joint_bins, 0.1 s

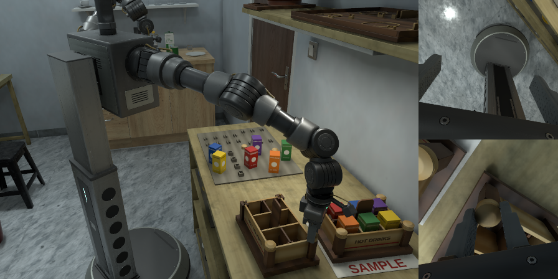R joints 71 91 -121 45 -50 33 -49, 152 -862 110, 0 0 -100, -96 -27 0, 29. L joints 136 29 -111 144 -59 25 -156, 338 190 381, 0 0 -100, 0 -100 0, 110. Torso joints 830. Base. Camera -519 -1152 770, 61 65 -46, 72 -69 -2

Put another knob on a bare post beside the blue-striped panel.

128 128 128 127 128 129 128 0 128 128 128 128 128 128 128 255 128 128 128 128
